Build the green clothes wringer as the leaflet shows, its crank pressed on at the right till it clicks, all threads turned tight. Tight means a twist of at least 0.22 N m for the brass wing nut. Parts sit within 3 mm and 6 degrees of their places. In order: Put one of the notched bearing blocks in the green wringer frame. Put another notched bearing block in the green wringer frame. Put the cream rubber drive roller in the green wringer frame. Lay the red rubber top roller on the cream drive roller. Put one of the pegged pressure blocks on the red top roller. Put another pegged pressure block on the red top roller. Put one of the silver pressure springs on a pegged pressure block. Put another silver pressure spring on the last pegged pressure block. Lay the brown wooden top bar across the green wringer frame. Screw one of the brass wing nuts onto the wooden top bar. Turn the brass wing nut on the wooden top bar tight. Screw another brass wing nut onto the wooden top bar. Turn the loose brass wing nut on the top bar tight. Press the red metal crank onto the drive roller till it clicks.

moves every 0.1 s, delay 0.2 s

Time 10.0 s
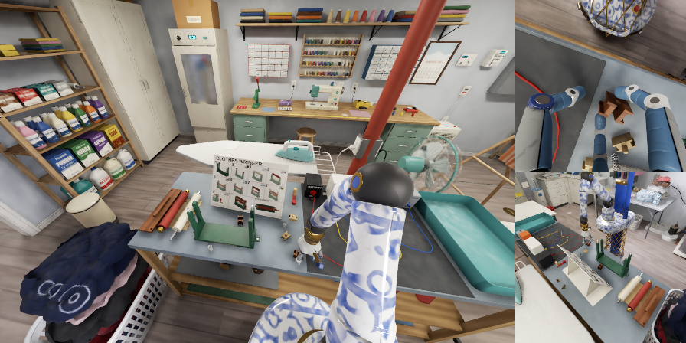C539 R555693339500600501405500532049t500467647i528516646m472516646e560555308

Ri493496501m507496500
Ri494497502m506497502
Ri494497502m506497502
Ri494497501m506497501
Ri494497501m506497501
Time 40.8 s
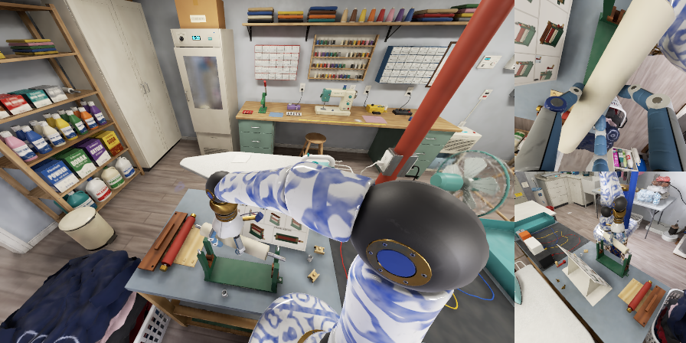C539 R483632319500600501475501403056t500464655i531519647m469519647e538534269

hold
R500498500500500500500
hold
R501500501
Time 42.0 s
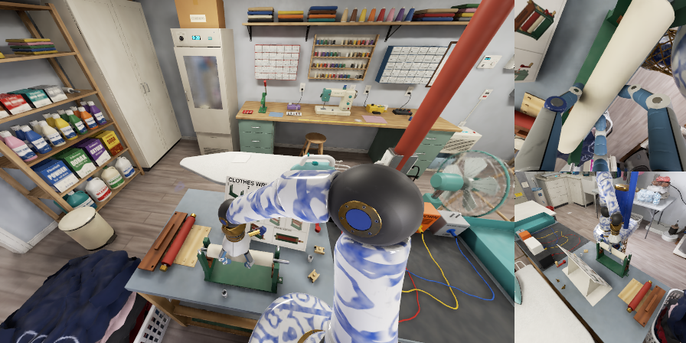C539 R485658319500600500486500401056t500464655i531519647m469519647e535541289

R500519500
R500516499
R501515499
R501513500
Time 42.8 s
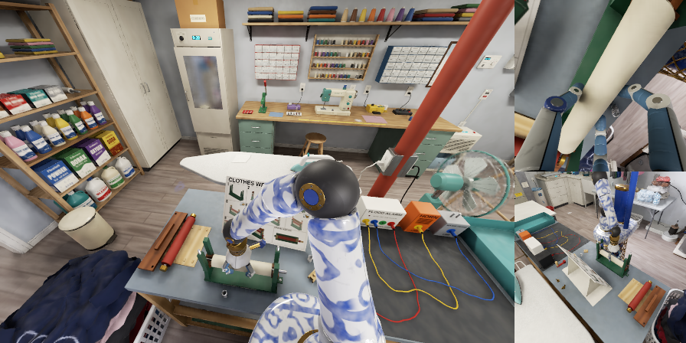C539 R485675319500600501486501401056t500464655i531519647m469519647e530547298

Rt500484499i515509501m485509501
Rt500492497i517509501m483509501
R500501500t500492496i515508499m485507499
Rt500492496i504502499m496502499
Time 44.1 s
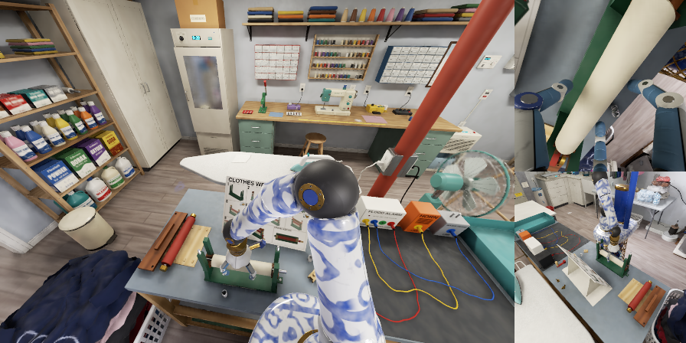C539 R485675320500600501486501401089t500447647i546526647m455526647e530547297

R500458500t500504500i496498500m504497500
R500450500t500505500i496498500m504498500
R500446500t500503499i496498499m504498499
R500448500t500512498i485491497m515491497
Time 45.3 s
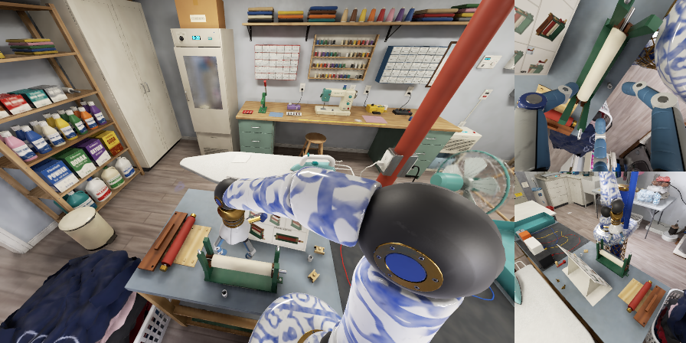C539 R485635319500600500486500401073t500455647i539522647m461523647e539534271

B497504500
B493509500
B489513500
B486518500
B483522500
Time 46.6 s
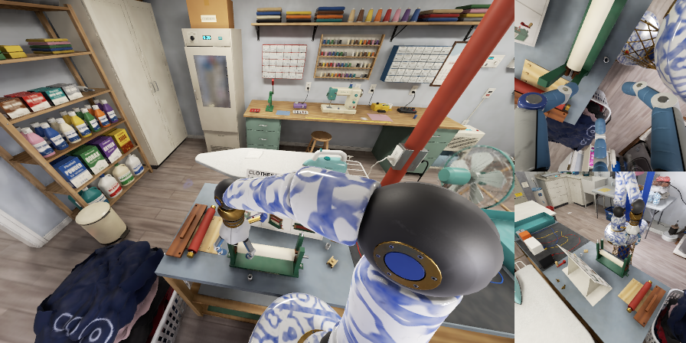C539 R485635319500600500486500401073t500455647i539522647m461523647e537534270

B474533500
B476531500
B478529500
B480526500
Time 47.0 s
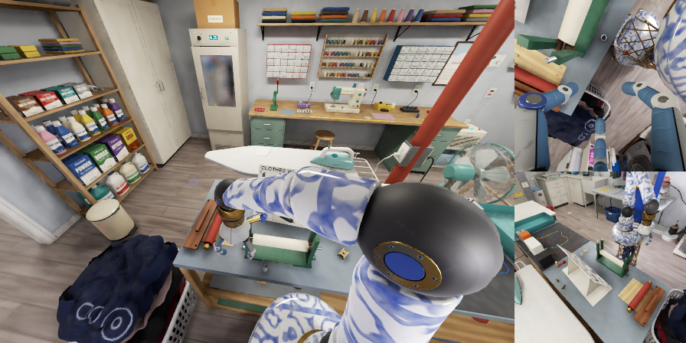C539 R485635319500600500486500401073t500455647i539522647m461523647e539534271

B483522500
B486518500
B489513500
B493509500
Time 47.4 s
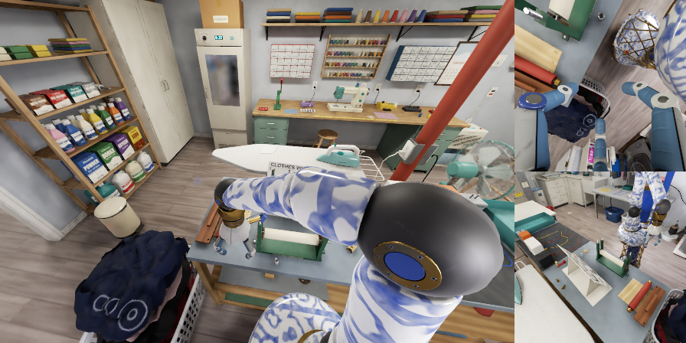C539 R485635319500600500486500401073t500455647i539522647m461523647e539534271

hold
hold
hold
hold
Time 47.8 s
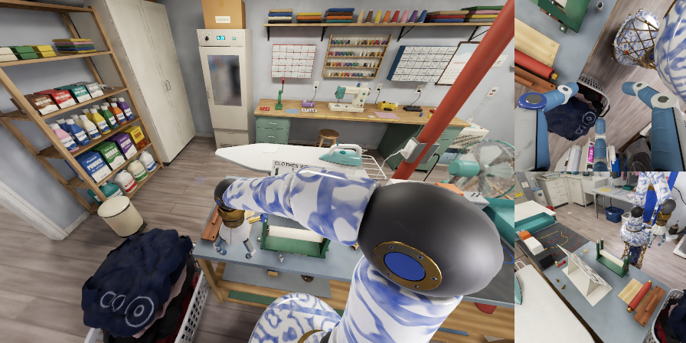C539 R485635319500600500486500401073t500455647i539522647m461523647e539534271

hold
hold
hold
R498504508500505500500
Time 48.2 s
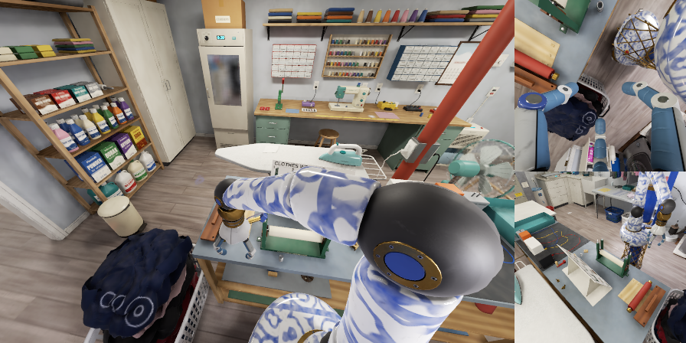C539 R485635319500600500486500401073t500455647i539522647m461523647e539534271

R495510519500512500500
R491516532500519500500
R488521540500525500500
R485525548500531500500
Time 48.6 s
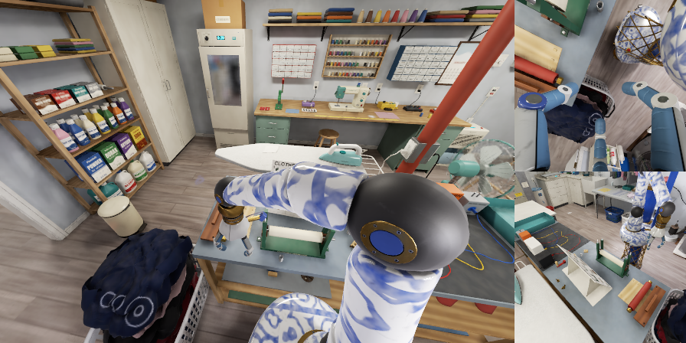C539 R483639327500600500471500404073t500455647i539522647m461523647e538537281

R483529555501535500500
R483531559501537500500
R483530558501537501500
R483530559501538501500
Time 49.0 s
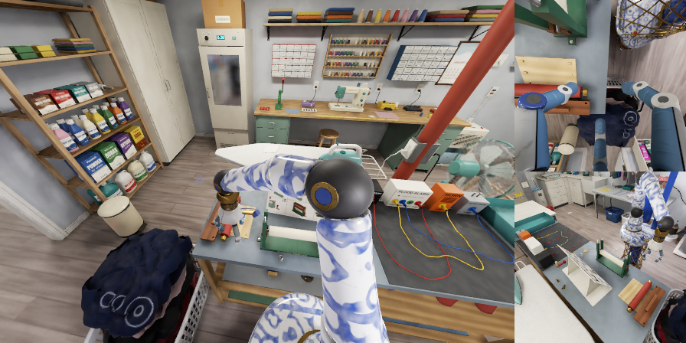C539 R477650348500600499431500428073t500455647i539522647m461522647e531549301

R483530558502537500500
R484530556502535500500
R484528554502534500500
R486525548501530501500
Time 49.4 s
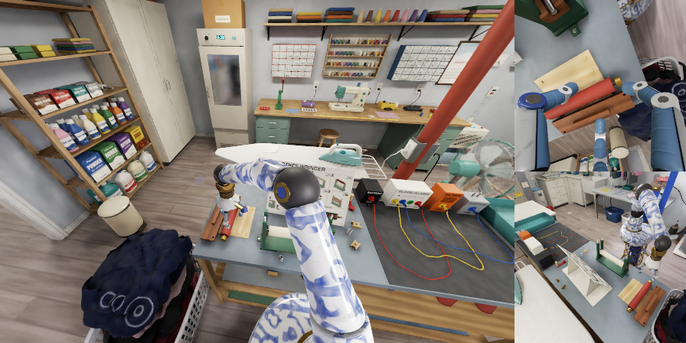C539 R469664374500600499402500479073t500455647i539522647m461522647e520568317

R488521541501526501500
R491515532502520501500
R493510522502514500500
R496505512
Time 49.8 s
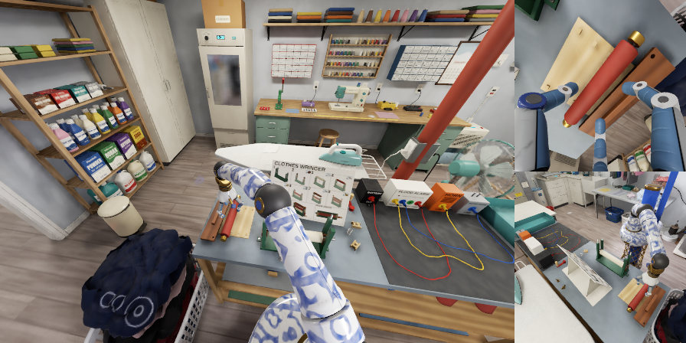C539 R464672389500600500401500512073t500455647i539522647m461522647e511589324

R499502505501503501500
hold
hold
hold
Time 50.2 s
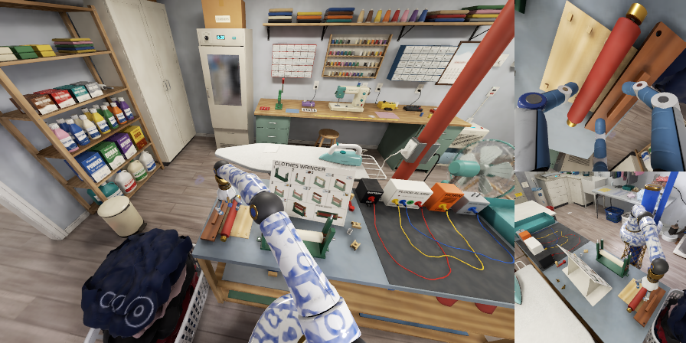C539 R464673392499600500401499517073t500455647i539522647m461522647e509594326

hold
R500511499500499499500
R499523499
R499532499
R499533500
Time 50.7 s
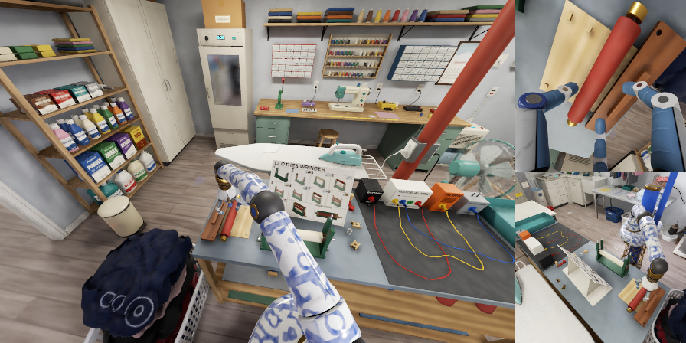C539 R463677391500600500401500516073t500455647i539522647m461522647e508597326

R500529499
R500522500
R500511500
hold
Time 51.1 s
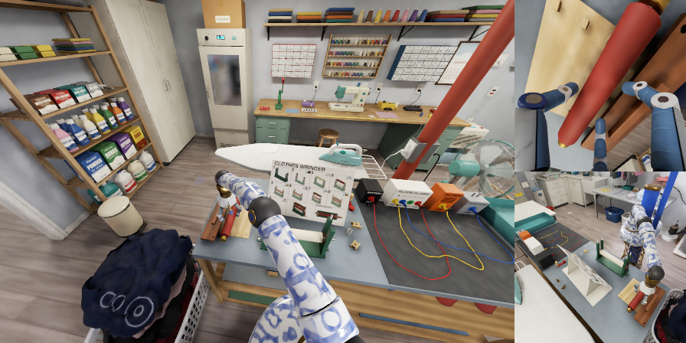C539 R463689391500600500401500516073t500455647i539522647m461522647e507603327

hold
hold
hold
hold
Rt500510500i492496500m508495500
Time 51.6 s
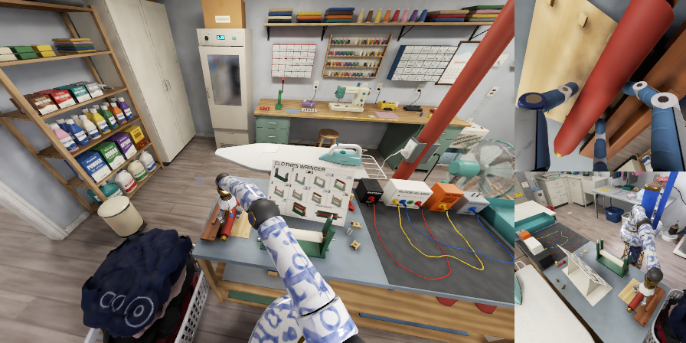C539 R463690391500600500401500516073t500455647i539522647m461522647e507604327

Rt500510504
hold
Rt500509504
Rt500509503i496497499m504497499
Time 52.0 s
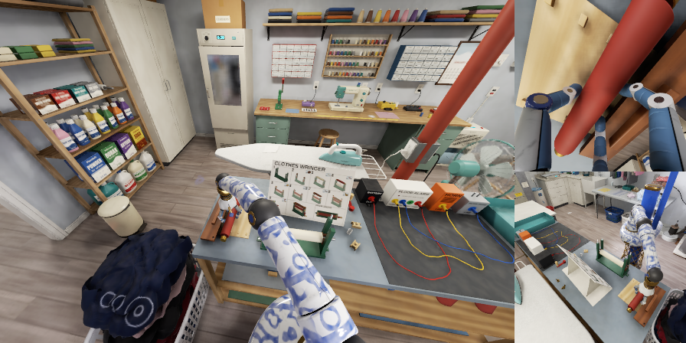C539 R463690391500600500401500516060t500462650i533519647m467519647e507604327

Rt500510503i495496499m505496499
Rt500515499i494494498m507495498
Rt500515498i493492498m508493498
Ri492491497m508492497
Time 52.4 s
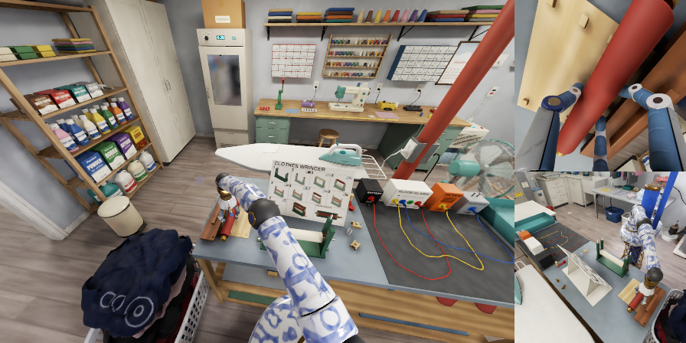C539 R463690391500600500401500516057t500464655i532519647m469519647e507604327

Ri492490497m508491497
hold
hold
R500490500
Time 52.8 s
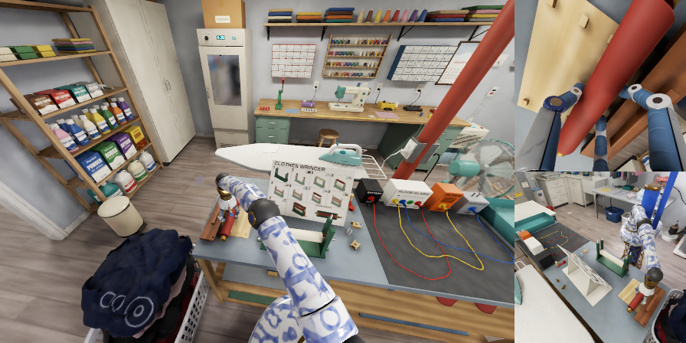C539 R463690391500600500401500516056t500464654i531519646m470519646e507604327

R500478500
R500464500
R502453499
R507444497
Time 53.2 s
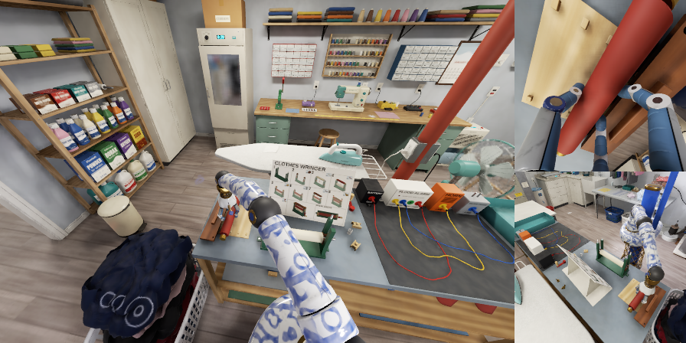C539 R463683391500600500401500516056t500464655i531519646m470519646e508599326

R514438495500501500500
R523438490500506500500
R531441486500515500500
R541448482499529499500
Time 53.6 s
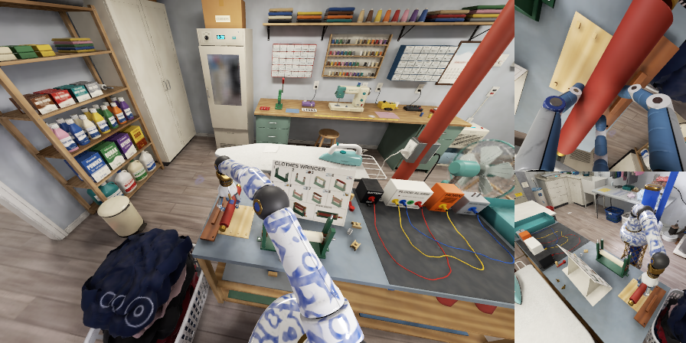C539 R470657388499600501402499522056t500464655i531519646m470519646e514581322

R548455480499541500500
R554464478499548500500
R558470476499551500500
R560477474499552499500
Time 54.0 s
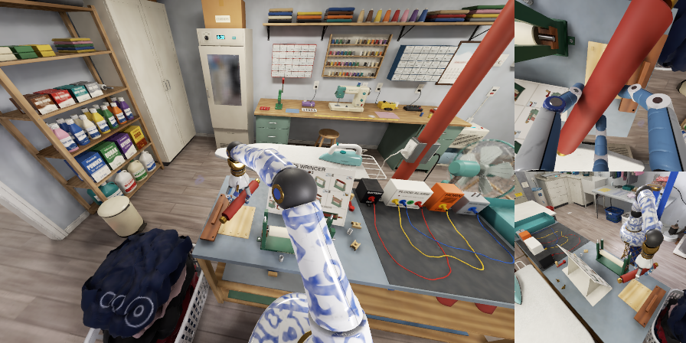C539 R487642381499600501424498565056t500464655i531519646m470519646e525560311

R561482474499552499500
R562484474499548500500
R563485474499542500500
R561485474499528500500
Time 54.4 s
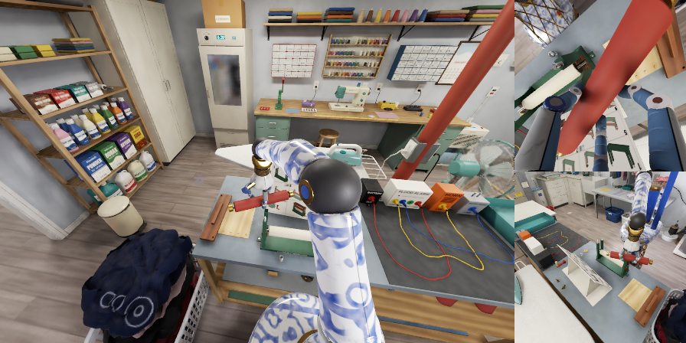C539 R512635371499600501486498599056t500464655i531519646m470519646e534546297

R559487475499514499500
R553491478499505499500
R544498482
R529507488
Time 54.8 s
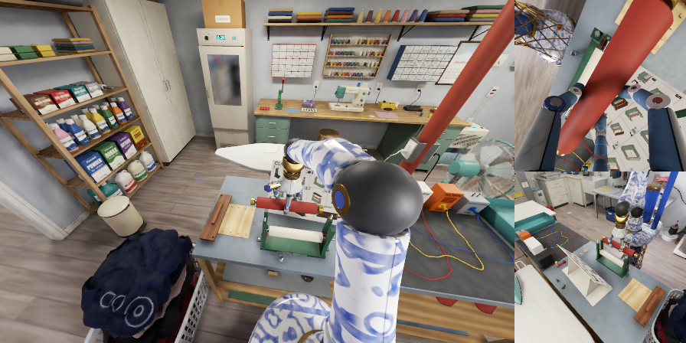C539 R538631361499600502513499599055t500464655i531519646m470519646e541539285

R515512494
R506509498
hold
hold
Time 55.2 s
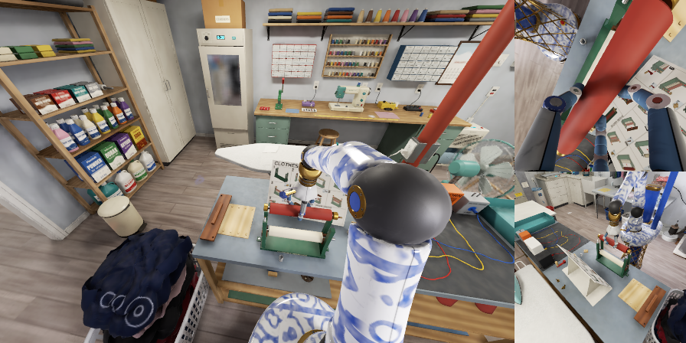C539 R544635358499600501513499599055t500464655i531519646m470519646e544538284

hold
R500508499
R500519498
R500523498499501500500
R499521499
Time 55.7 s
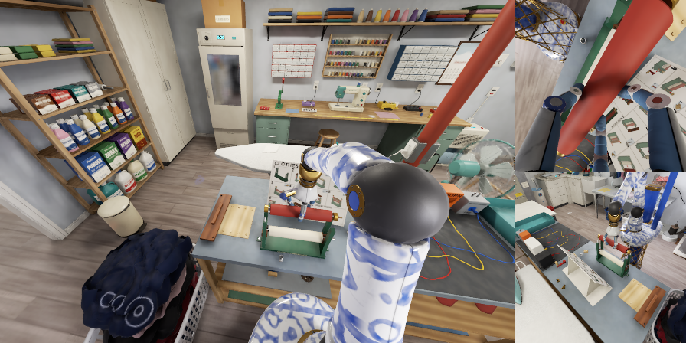C539 R544638358500600501513499599055t500464655i531519646m470519646e544539286

R500523499
R500527499
R500530500
R500531499
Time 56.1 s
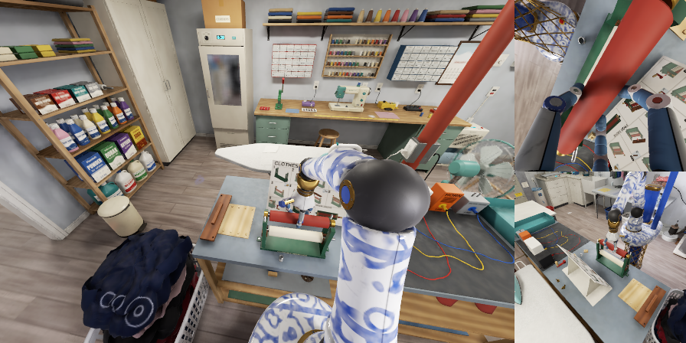C539 R544651358500600500514500599055t500464655i531519646m470519646e544542291

R500526499
R500518499
R500508500
hold
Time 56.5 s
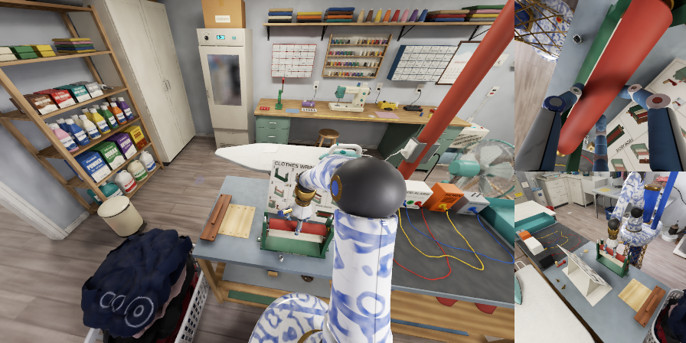C539 R544662358500600500514500599055t500464655i531519646m470519646e543546297

hold
hold
Rt500496499i510506500m490506500
R500498499t500484498i515509501m485508501
Rt500492497i517509501m483509501
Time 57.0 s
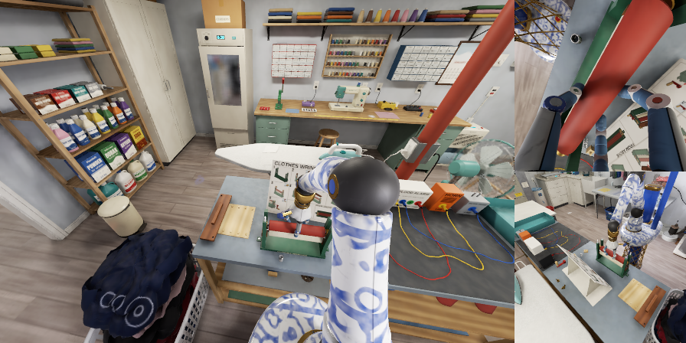C539 R544663358500600500514500599057t500463654i532519646m469520646e544546298

R500501499t500492496i515508499m485508499
R500502500t500492495i504502499m494502499
Rt500491495i499499499m500499499
Rt500495497i496497500m503497500
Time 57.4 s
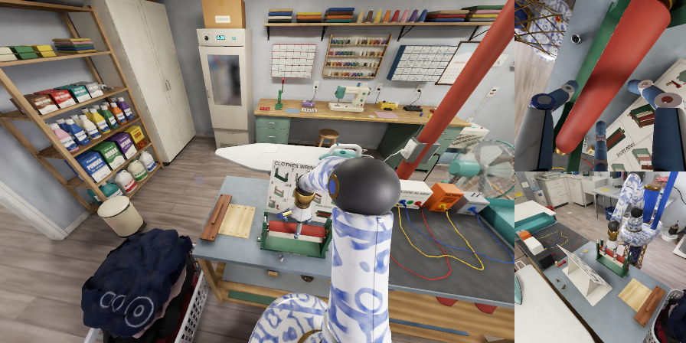C539 R544663358500600500514500599091t500453651i549529647m452529647e543546298

Rt500499498
Rt500501499
hold
Rt500501500
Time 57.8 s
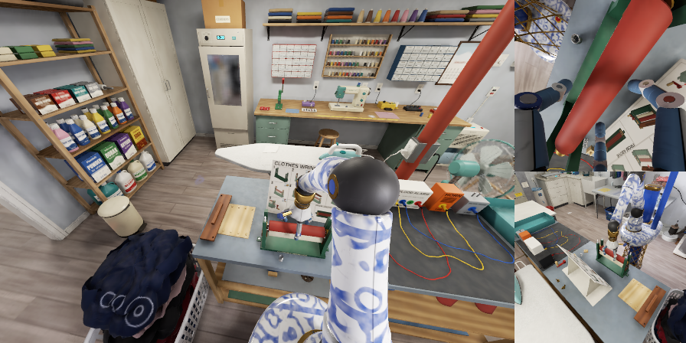C539 R544663358500600500514500599090t500447646i546526647m454526646e543546298

hold
R500498500t500503500i498499500m503499500
R500488500t500508500i493496500m508496500
R500477500t500512500i490494500m511494500
R501466500500504500500t500512500i490494500m510494500
R503458499500508500500t500512500i490494500m510494500
R509452499500514500500t500502500i497498500m503498500
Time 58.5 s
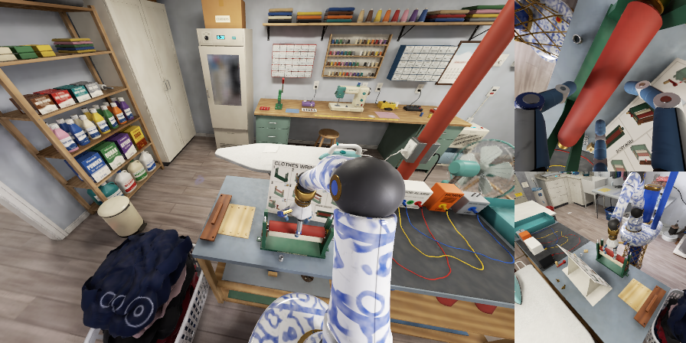C539 R544655358500600500516500599068t500459646i537521647m464521646e543543293

R517450497500519500500t500508498i489494497m510494497
R530458496500522500500t500503500i497498500m503498500
R542470494499522500500t500505499i494497499m505497499
R553485493499523500500t500510497i488493496m512493496
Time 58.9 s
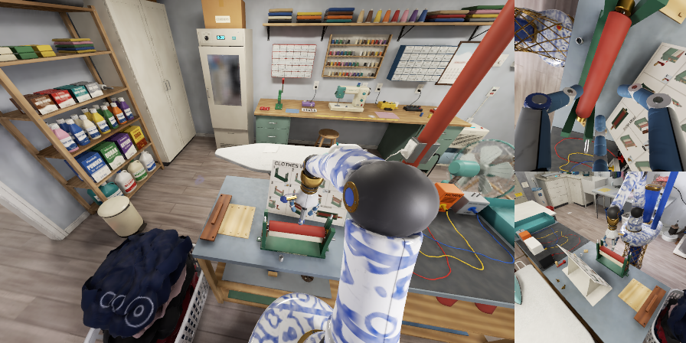C539 R549637357500600501536499593051t500466646i529517646m471517645e545538283

R559498492500523500500t500501500i498499500m501499500
R562509492500523499500t500497502i504502502m496502502
R562516492500521499500
R560523492500515499500
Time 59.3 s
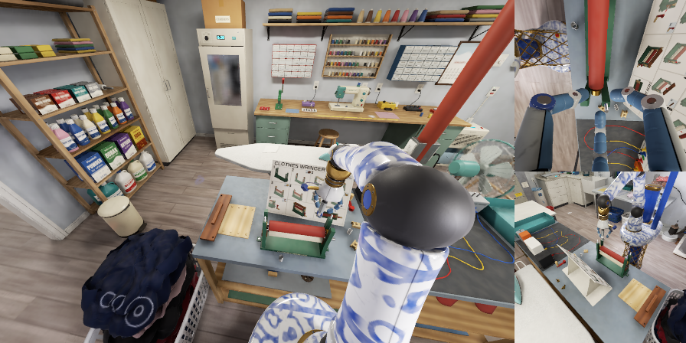C539 R575633354499600501567500574041t500470645i524514645m475514645e550538284

R556528492500508500500
R553535492
R547542493
R540549494
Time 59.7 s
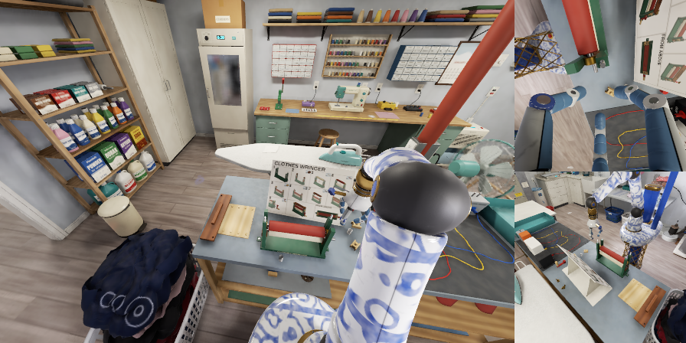C539 R598645351499600501577500563049t500468647i528516647m472516646e559544292

R531553496
R521554497
R512550498
R505540499
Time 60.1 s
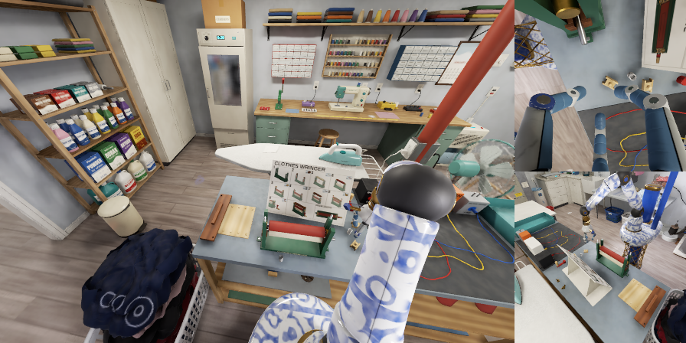C539 R612663349499600500577501563049t500468647i528516647m472516646e570554302

R501527500
R500514500500500499500
R500505500
hold
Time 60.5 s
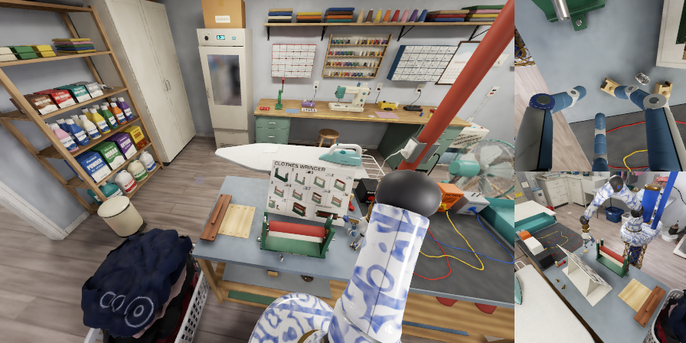C539 R614678349500600500577500563049t500468647i528516647m472516646e574560307

hold
R499508501501500500500
R498518502501499500500
R498526501
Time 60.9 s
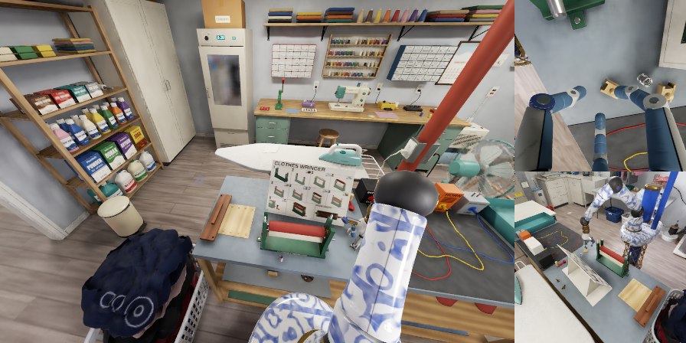C539 R614679349500600500577500563049t500468647i528516647m472516646e574560307

R499527501
R500523500
R500517500
R500509500
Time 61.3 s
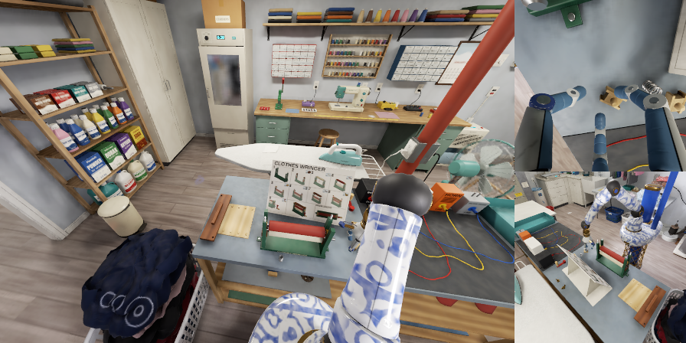C539 R614690349500600501577499564049t500468647i528516647m472516646e577566311

hold
hold
hold
hold
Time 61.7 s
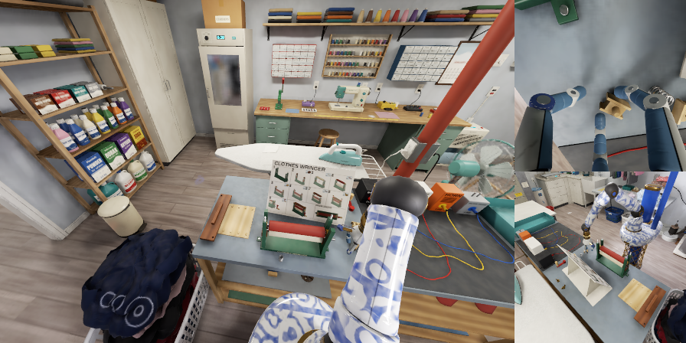C539 R614693350500600501577499564049t500468647i528516647m472516646e578568312

Ri494497500m506497501
Ri495497501m505498501
Rm505497501
Ri495497501m505497501
hold
Ri495497501m505497501
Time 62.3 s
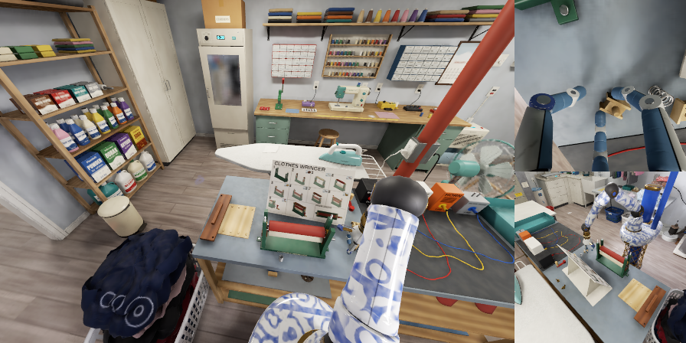C539 R614693350500600501577499564042t500467647i523513648m477514648e578568312

Ri495497501m505497501
hold
Ri495498501m505498501
Ri494499500m506499500
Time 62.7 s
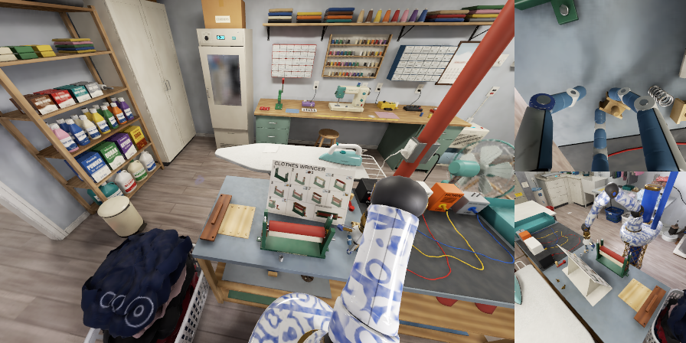C539 R614693350500600501577499564036t500467647i520511650m480511650e578567312

Ri492500499m508499499
Ri491499499
R500499500
R500489500
R500476500
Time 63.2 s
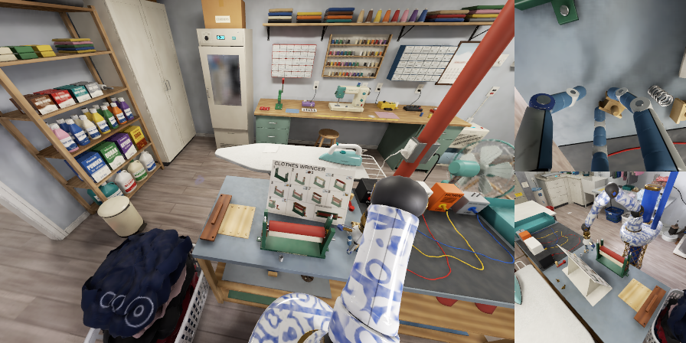C539 R614692350500600501577499564035t500467647i519510652m480510651e577567312

R498461500
R496451499500499500500
R490442498500493500500
R485436498500485500500
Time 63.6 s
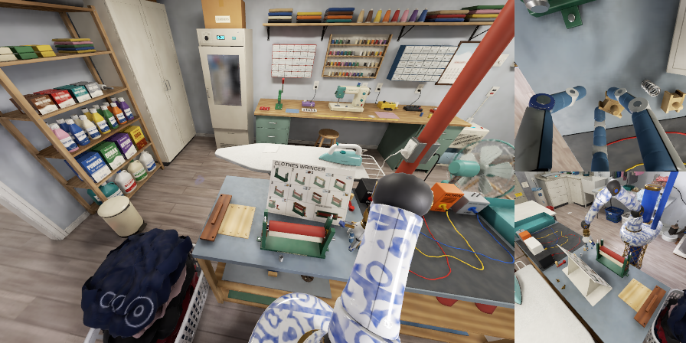C539 R613681350500600501577499564035t500467647i519510652m480510652e573559306

R477436497499475500500
R469440496499467500500
R461445496499463500500
R454449495499464501500
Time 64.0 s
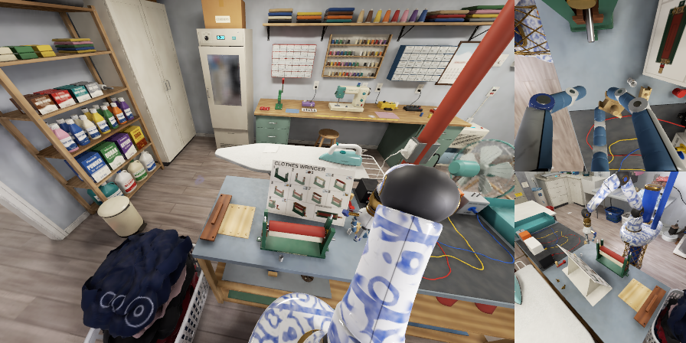C539 R604653348501600502552498585035t500467647i519510652m480510652e563545292

R452457495499473501500
R454468495499483501500
R460483495499491500500
R469499496
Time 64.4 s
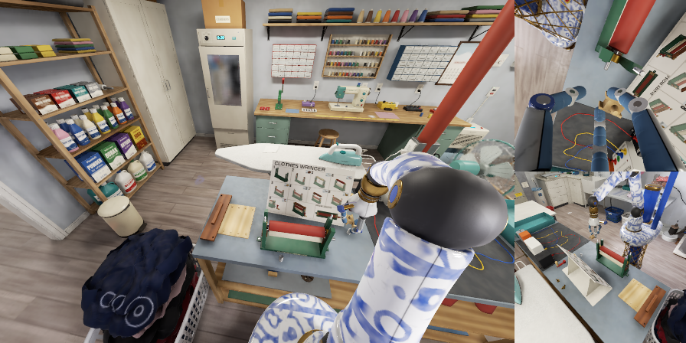C539 R588636346500600502518498598035t500467647i519510652m480510652e554537278

R480512498
R490518500500500501500
R497514500
hold
